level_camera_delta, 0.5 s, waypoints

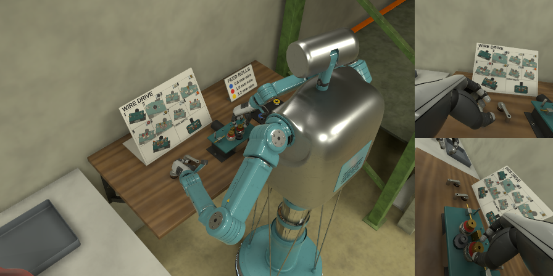R 153 1342 1332, 1 100 1, -99 1 15, 15, tips 14 25 124, 16 67 125, 6 45 62. L -76 1304 1057, 34 67 66, 89 0 -46, 22, tips 15 -29 125, 24 -66 126, 6 -65 126. Base. Camera 1461, 0 73 68, 100 0 0

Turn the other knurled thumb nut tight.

R500500503499401500501t500499500i500501500m500498509 L499500500500500500501t500500500i500499500m500500500 B500500500
